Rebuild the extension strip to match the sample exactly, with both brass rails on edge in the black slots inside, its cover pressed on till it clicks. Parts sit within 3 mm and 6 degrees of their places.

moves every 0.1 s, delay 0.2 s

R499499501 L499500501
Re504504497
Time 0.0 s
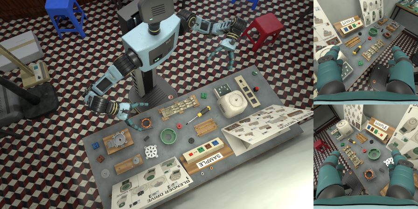C570 R481729318580560491474521406112t519434631i519566631m481566631r481434631e406755360 L592731397461552424409487539112t519566631i519434631m481434631r481566631e596762484

Re512510492
Re519516488
R500500501e524519486 L500499501
R505502501500499500500t500509500i500491500m500491500r500509500e521514488 L505501502500498500500
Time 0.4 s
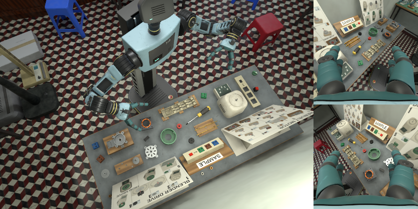C570 R481729318580560491474521406112t519434631i519566631m481566631r481434631e409757358 L592731397461552424409487539112t519566631i519434631m481434631r481566631e596762484

R518508501499497502500t500512500i500488500m500488500r500512500e511505491 L518506505501494499500
R531515501499494503500t500511500i500489500m500489500r500511500 L533513509502489498500
R542520501498492503500t500511499i500490499m500490499r500510499 L547519513503485497500
R548522501498491503500t500511500i500489500m500489500r500511500 L556523516504482496500
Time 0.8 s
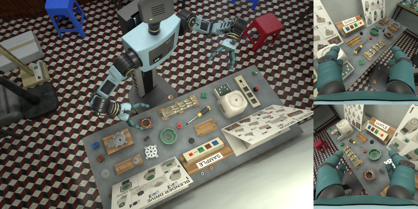C570 R487732318579561494477520405092t519446631i519555632m481555632r481445632e414760355 L598734399467554422406488532112t519566631i519434631m481434631r481566631e595762485

R551523501497491503500t500511500i500489500m500489500r500511500 L561524518505480496500
R552524500497491503500t500512500i500488500m500488500r500512500 L563525521505479496500
R552525500497490503500t500512500i500489500m500489500r500511500 L564525523506479497500
R553525500497490503500t500512500i500489500m500489500r500511500 L563525526506478497500
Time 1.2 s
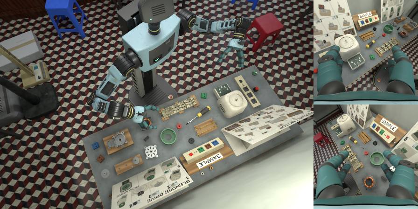C570 R504739317577564501487517402066t519460631i519542631m481542631r481458631e414755349 L618742404485558420401490511112t519566631i519434631m481434631r481566631e592763490

R553525501497490503500t500512500i500488500m500488500r500512500 L562525528506478497500e495500509
R553525501497491503500t500512500i500488500m500488500r500512500 L562524530506478497500e496500507
R551526499497491502500t500512500i500488500m500488500r500512500e521469467 L561524532506479497500
R550526497496492502500t500513500i500487500m500487500r500513500e537496471 L560524533506479498500
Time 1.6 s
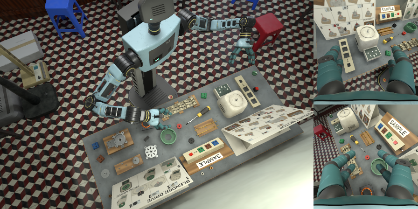C570 R522748318573568508498514401038t519475631i519529632m481529632r481471632e415743339 L639750412505563423401492487112t519566631i519434631m481434631r481566631e590763493

R551525497496491502500t500511500i500487500m500487500r500513500 L558524535507479498500
R553525500496491502500t500506500i500488500m500488500r500512500 L557524537507478499500
R555525502496490503500t500504500i500494500m500494500r500506500 L556524539507478499500
R555525502496490503500t500503499i500496499m500496499r500504499 L554523540506479499500
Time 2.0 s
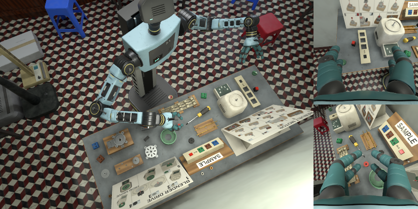C570 R538756317570570513507511401012t519487631i519515632m481515632r481485632e429745330 L658758423522568430406495465112t519566631i519434631m481434631r481566631e591762495

R555525502496490503500t500501500 L550522540506480499500e504494502
R554525501496490502500 L545520538505481499500
R553525501495490502500i500499500m500499500r500501500 L538517534505483500500
R552526501495491502500 L532514529504485500500
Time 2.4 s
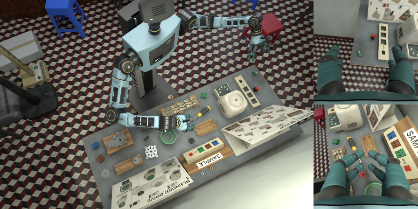C570 R554763317566573518517508402009t519488631i519513631m481513631r481487631e449751327 L673764434535571439415497448112t519566631i519434631m481434631r481566631e592759496

R552527501495491502500 L525511524504488500500
R551528501495491502500 L518508519503491500500
R549530500495491502500 L510505512
R544531500496491501500
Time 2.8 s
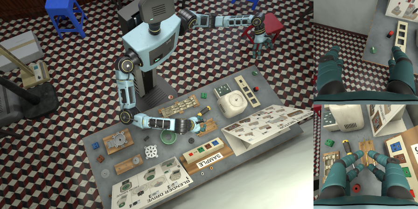C570 R571772317561576522528505404008t519488631i519512631m481512631r481488631e467753327 L683769443542574448423499436112t519566631i519434631m481434631r481566631e593757497

R538532500496492501500 L500500502
R531532501496493501500
R521530501497495501500
R512526501497496500500
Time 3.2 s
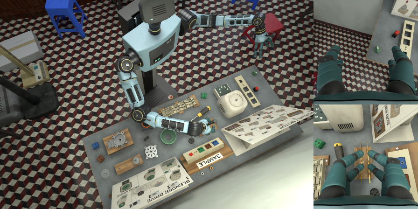C570 R584782317558578525537502407008t519488631i519512631m481512631r481488631e482751331 L684770444543574449424500435112t519566631i519434631m481434631r481566631e593757497

R505519500
R501512500
hold
R498503500
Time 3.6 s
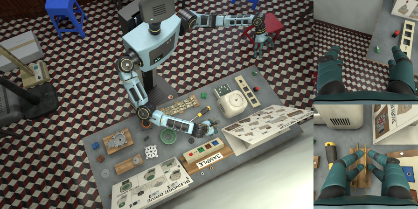C570 R588789317556579525541500409008t519488631i519512631m481512631r481488631e486752333 L684770444543574449424500435112t519566631i519434631m481434631r481566631e593757497

hold
hold
hold
hold
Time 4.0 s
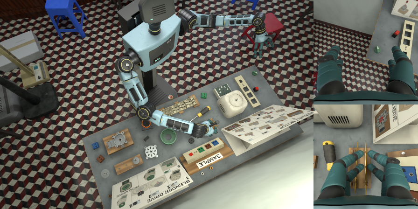C570 R588790317557579525541499409008t519488631i519512631m481512631r481488631e486752333 L684770444543574449424500435112t519566631i519434631m481434631r481566631e593757497

hold
hold
R497499501 L497498500
hold
hold
R498499500
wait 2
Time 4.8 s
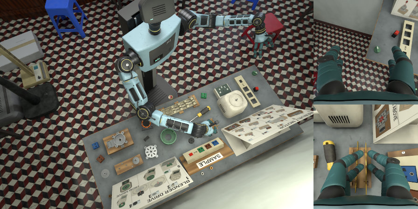C570 R587790317557579525541499409008t519488631i519512631m481512631r481488631e485753333 L684769444543574449424500435112t519566631i519434631m481434631r481566631e593757497

R499505499501500500500
R499512499
R499519499
R499521500
R499519500
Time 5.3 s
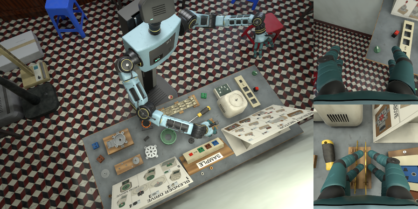C570 R587794317556579525541501409008t519488631i519512631m481512631r481488631e486753334 L684769444543574449424500435112t519566631i519434631m481434631r481566631e593757497

R499515500
R498511500
R498507500
hold
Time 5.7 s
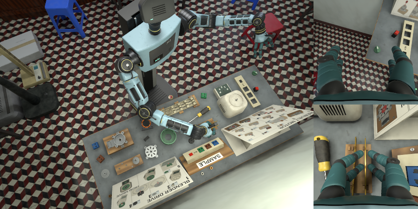C570 R587799317556579526541500409008t519488631i519512631m481512631r481488631e487755335 L684769444543574449424500435112t519566631i519434631m481434631r481566631e593757497

R499501500
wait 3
Rt500506500i500495500m500495500r500505500
hold
Rt500506500i500495500r500505500
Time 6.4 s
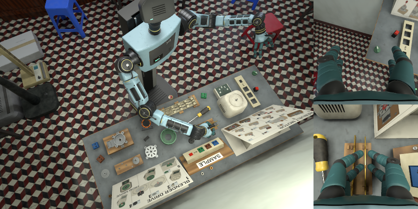C570 R587800316556579525541500409008t519488631i519512631m481512631r481488631e487755336 L684769444543574449424500435112t519566631i519434631m481434631r481566631e593757497

Rt500504500i500495500m500495500r500505500
Rt500502499i500497499m500497499r500503499
Rt500506497i500492496m500491496r500509496
Rt500503498i500496497m500496497r500505497
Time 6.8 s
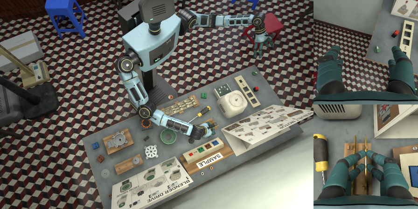C570 R587800317556579525541500409000t519494632i519508632m481508632r481492632e487755336 L684769444543574449424500435112t519566631i519434631m481434631r481566631e593757497

Rm500496498
hold
hold
R498486500
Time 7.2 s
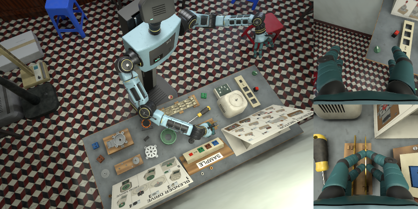C570 R587800317556579525541500409000t519495631i519508630m481508631r481492631e487755336 L684769444543574449424500435112t519566631i519434631m481434631r481566631e593757497

R496473503
R485467516
R471471531t500502499e463508489
R460479544e451513490
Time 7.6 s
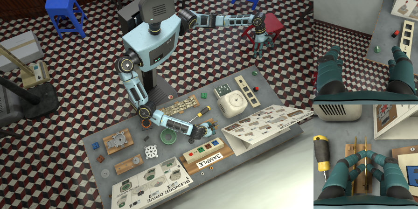C570 R586794318556579525540500409000t519495631i519508630m481508631r481492631e484754334 L684769444543574449424500435112t519566631i519434631m481434631r481566631e593757497

R454485551i500497499
R453490554
R453492554501499501500
R453494554
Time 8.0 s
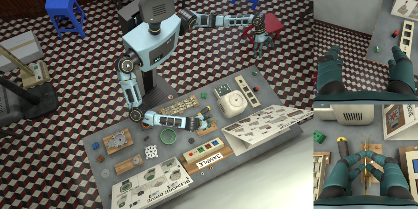C570 R574788332557579524540499408000t519495631i519508630m481508631r481492631e468759332 L684769444543574449424500435112t519566631i519434631m481434631r481566631e593757497

R452497553
R454502551
R458509547
R468517536
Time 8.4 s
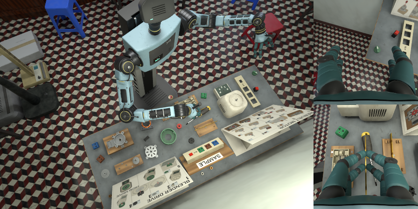C570 R561787347557579524540499408000t519495631i519508631m481508631r481492631e453761333 L684769444543574449424500435112t519566631i519434631m481434631r481566631e593757497

R479522523
R489520511
R495514505
R498508502
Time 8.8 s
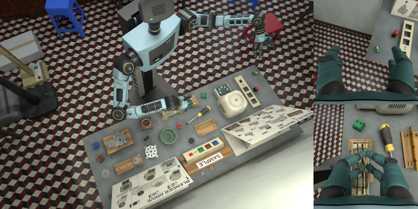C570 R551792358556579524540500408000t519495631i519508631m481508631r481492631e445763336 L684769444543574449424500435112t519566631i519434631m481434631r481566631e593757497

hold
hold
hold
R498500500
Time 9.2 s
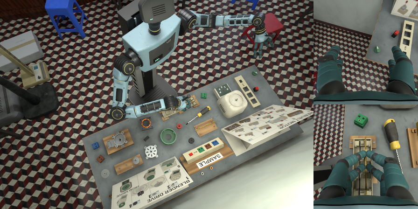C570 R551795359556579525541500409000t519495631i519508631m481508631r481492631e445764336 L684769444543574449424500435112t519566631i519434631m481434631r481566631e593757497

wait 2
R499502500500501500500
R499505500
R499507500
R499507500
R499506500500500499500
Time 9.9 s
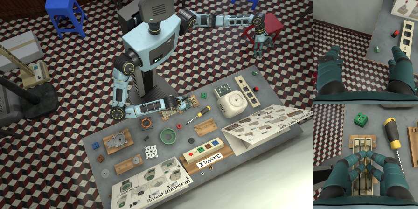C570 R551796359556579525540500408000t519495631i519508631m481508631r481492631e445764337 L684769444543574449424500435112t519566631i519434631m481434631r481566631e593757497

R499505501
R499505501
hold
R499502500
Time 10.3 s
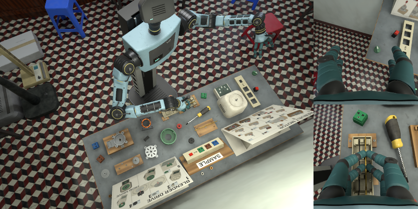C570 R551798359556579525540500408000t519495631i519508631m481508631r481492631e444764337 L684769444543574449424500435112t519566631i519434631m481434631r481566631e593757497

hold
hold
hold
Rt500501499m500497498r500504498
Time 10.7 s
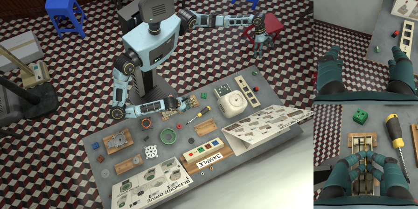C570 R551799359557579525540500408000t519495631i519508631m481508631r481492631e444765337 L684769444543574449424500435112t519566631i519434631m481434631r481566631e593757497

Rt500498499i500500499m500499499r500501499
Rt500494500i500503500m500503500r500498500
Rt500494501i500504501m500503501r500497501
Rt500496501m500504501r500497501
hold
Ri500501500m500504501r500499500
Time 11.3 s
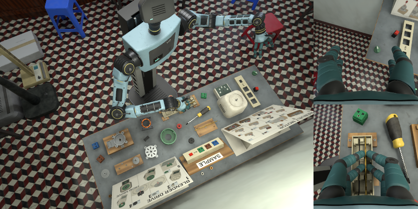C570 R551799359557579525540500408005t519489631i519510631m481509631r481490631e444765337 L684769444543574449424500435112t519566631i519434631m481434631r481566631e593757497

hold
Rm500504501
hold
Rm500504501
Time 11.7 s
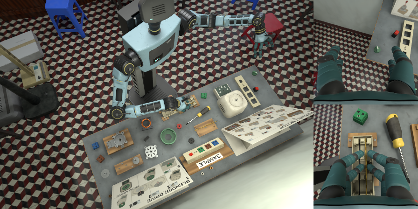C570 R551799359557579525540500408007t519489631i519512631m481510631r481489631e444765337 L684769444543574449424500435112t519566631i519434631m481434631r481566631e593757497

hold
R499497499t500497500i500503500m500508501r500497500
R500482498m500509501
R503466495m500509501
R517461482m500506501
R531466469500501500500m500499500
R543475457m500497500
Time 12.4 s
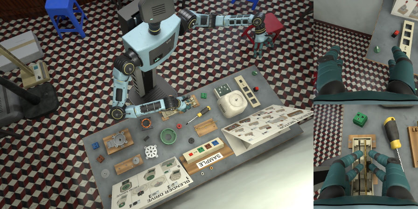C570 R552793358557579525540500408012t519486631i519514631m481518631r481486631e447763335 L684769444543574449424500435112t519566631i519434631m481434631r481566631e593757497

R548481451m500496500
R550485449
R550489449
R549495450499502499500
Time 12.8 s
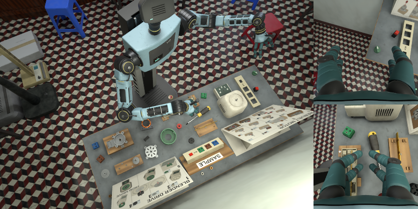C570 R565785344556579525539501408013t519486631i519514631m481515631r481486631e462760332 L684769444543574449424500435112t519566631i519434631m481434631r481566631e593757497

R545503454
R534513465
R521521477
R509521488
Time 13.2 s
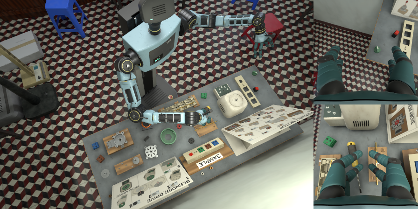C570 R583784327557579525539501408013t519486631i519514631m481514632r481486631e478756332 L684769444543574449424500435112t519566631i519434631m481434631r481566631e593757497

R503515495
hold
R499504500
hold
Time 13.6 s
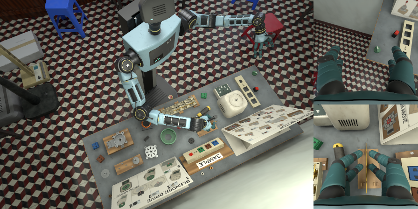C570 R585790324557579524538500407013t519486631i519514631m481514632r481486631e481756334 L684769444543574449424500435112t519566631i519434631m481434631r481566631e593757497

hold
hold
hold
R498507500
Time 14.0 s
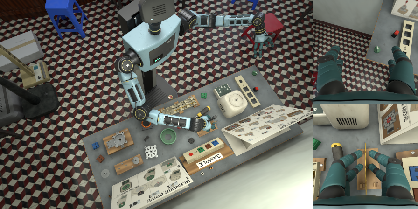C570 R585790324557579523538500407013t519486631i519514631m481514632r481486631e481756334 L684769444543574449424500435112t519566631i519434631m481434631r481566631e593757497

R499514500e501500501
R499520500e502502502
R499521500
R498519500
R498515500500500500500
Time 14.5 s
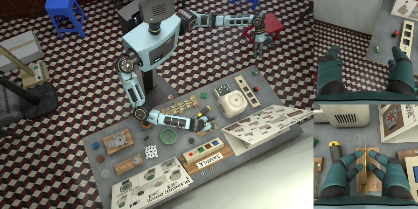C570 R585795324557579523538500407013t519486631i519514631m481514632r481486631e481757334 L684769444543574449424500435112t519566631i519434631m481434631r481566631e593757497

R498511500
R498507500
hold
hold
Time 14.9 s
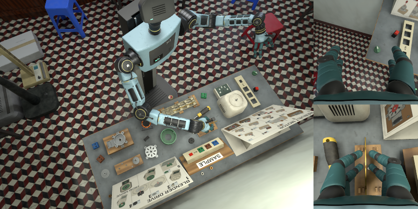C570 R585800324557579523538500407013t519486631i519514631m481514631r481486631e481758335 L684769444543574449424500435112t519566631i519434631m481434631r481566631e593757497

Rt500505500i500495500m500494500r500506500
hold
Rt500505500i500495500
Rt500505500i500495500m500493499r500506500
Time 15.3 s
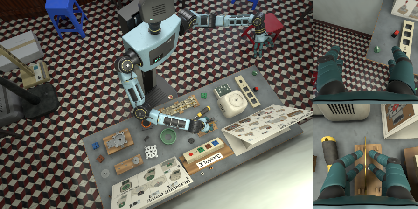C570 R585800324557579523538500407005t519490631i519511631m481512632r481490631e481758335 L684769444543574449424500435112t519566631i519434631m481434631r481566631e593757497

Rt500505500i500495500m500493499r500505500
Rt500505500i500495500
Rt500502499i500497499m500495498r500504498
R499502500t500502498i500496497m500494497r500505497
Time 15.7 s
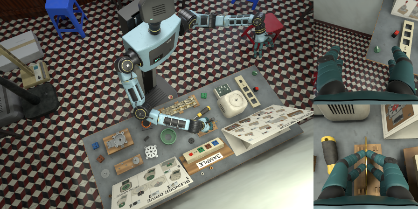C570 R585800324557579523538500407000t519494632i519507632m481509632r481493632e481758335 L684769444543574449424500435112t519566631i519434631m481434631r481566631e593757497

Ri500496497
hold
hold
R499488500
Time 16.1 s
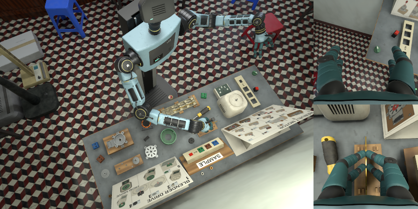C570 R585800324557579523538500407000t519494630i519507630m481508631r481493631e481758335 L684769444543574449424500435112t519566631i519434631m481434631r481566631e593757497

R496476503
R486468514500499500500
R472470528
R461477540
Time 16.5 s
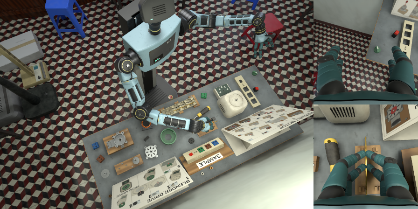C570 R584795325557579523538500407000t519494630i519507630m481508631r481493631e479758334 L684770444543574449424500435112t519566631i519434631m481434631r481566631e593757497

R455484547501499500500
R453488549
R452491550501498500500
R452493550e457503500
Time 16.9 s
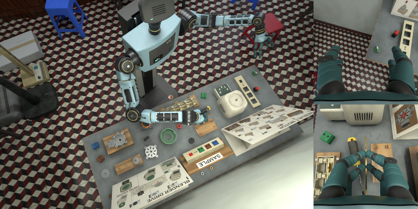C570 R572788339557579523538499408000t519494630i519507630m481508631r481493631e465761333 L684769444543574449424500435112t519566631i519434631m481434631r481566631e593757497

R452496551
R454502548501498501500
R458508544
R469516533
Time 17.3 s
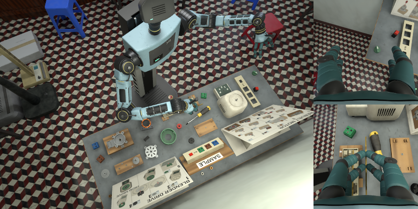C570 R557787354557579523539499408000t519494630i519507630m481508631r481493631e451762334 L684769444543574449424500435112t519566631i519434631m481434631r481566631e593757497

R480522521
R489520511
R494514504
R497508501
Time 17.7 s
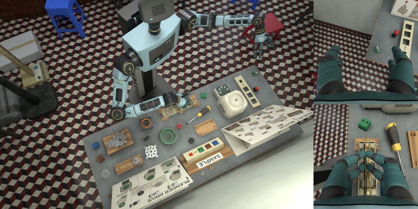C570 R549793363556579524540500408000t519494630i519507630m481508631r481493631e444763336 L684769444543574449424500435112t519566631i519434631m481434631r481566631e593757497

hold
hold
hold
hold
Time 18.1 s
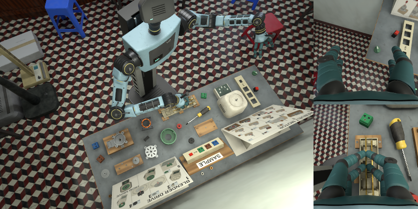C570 R549795363556579525540500408000t519494630i519507630m481508631r481493631e443764337 L684769444543574449424500435112t519566631i519434631m481434631r481566631e593757497

R499502500
R499505500499500499500
R499507501
R499507501
R499507500
R498506500
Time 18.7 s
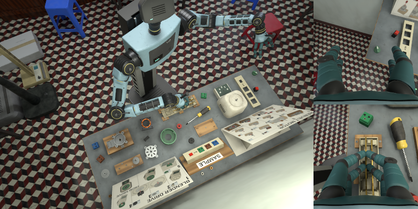C570 R549797363557579524540499409000t519494630i519507630m481508631r481493631e443764337 L684769444543574449424500435112t519566631i519434631m481434631r481566631e593757497

R498505500
R498503500
R499502500
hold
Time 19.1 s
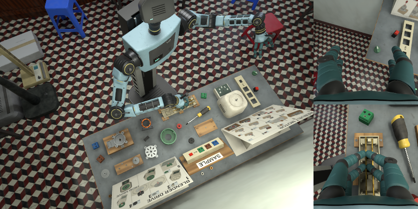C570 R549799363557579524540499408000t519494630i519507630m481508631r481493631e442765338 L684769444543574449424500435112t519566631i519434631m481434631r481566631e593757497

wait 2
Rt500501499i500498499m500495498r500504498
Rt500499500i500501500m500499499r500501499
Rt500496501i500504501m500502500r500497500
Rt500495501i500504501m500503500r500496500
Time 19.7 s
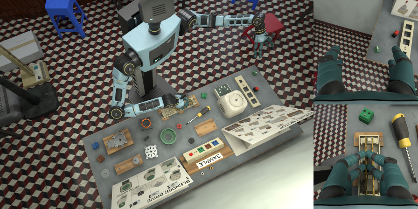C570 R549799363557579524540499408000t519493630i519507630m481509631r481493631e443765338 L684769444543574449424500435112t519566631i519434631m481434631r481566631e593757497

Rr500495501
Rr500495501
Rr500495501
Ri500501500r500495501
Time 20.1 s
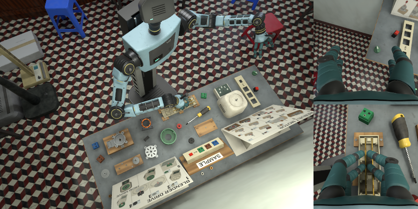C570 R549799363557579524540499408006t519489631i519511631m481511631r481491630e443765338 L684769444543574449424500435112t519566631i519434631m481434631r481566631e593757497

Rr500495501
Rr500495501
Rr500494501
hold
R499497500t500494500i500506500m500507500r500488502
R499484500t500483500i500518500m500521500r500474501
R501469499501501499500i500517500m500524499r500471500
